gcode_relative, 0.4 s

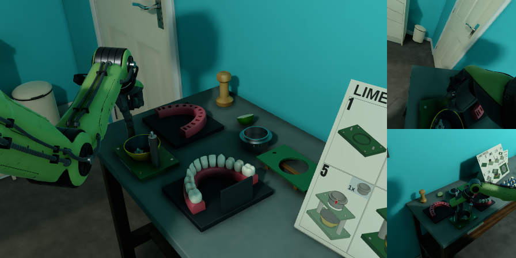R 690 -88 87, 1 1 -100, 99 15 1, 10, tips 7 28 125, 23 64 126, 6 44 69, -10 41 62. Base. Camera -161 -483 589, 83 22 -51, 22 -97 -7

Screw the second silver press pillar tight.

G91 G1 X0.0 Y0.0 Z0.0 A0.0 B0.0 C0.0 S0.0
M100 (thumb) 9.9 15.1 -1.6
M100 (index) -5.8 -15.9 -3.7
